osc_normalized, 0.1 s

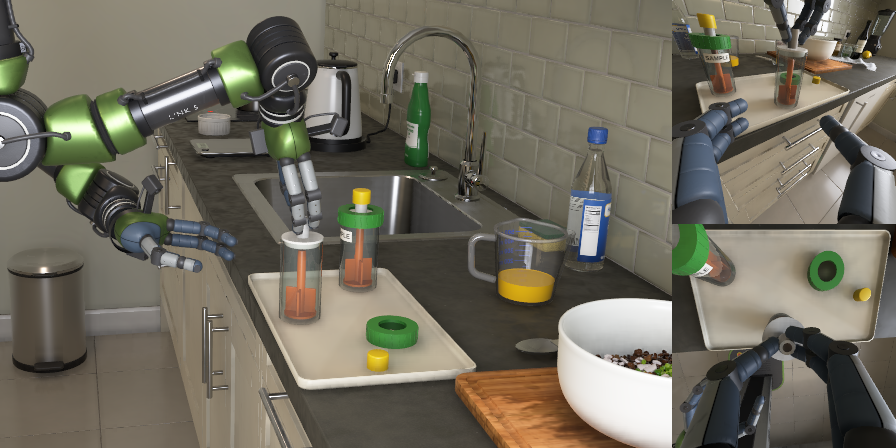R 493 -197 146, 21 -8 -97, 6 -99 9, 7, tips 0 -12 145, 12 10 146, -12 13 147. L 378 -108 70, 80 -58 -17, -58 -81 0, 80, tips 0 49 145, 12 -48 147, -12 -48 147. Camera 225 -1434 501, 24 93 -27, 97 -24 4

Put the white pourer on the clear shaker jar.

[-0.003, 0.001, -0.001, 0.000, 0.000, 0.014, 1.00, 0.000, -0.016, 0.004, 0.000, 0.017, 0.009, 0.000, 0.022, 0.008, 0.000, 0.000, 0.000, 0.000, 0.000, 0.000, -0.26, 0.000, 0.000, 0.000, 0.000, 0.000, 0.000, 0.000, 0.000, 0.000]
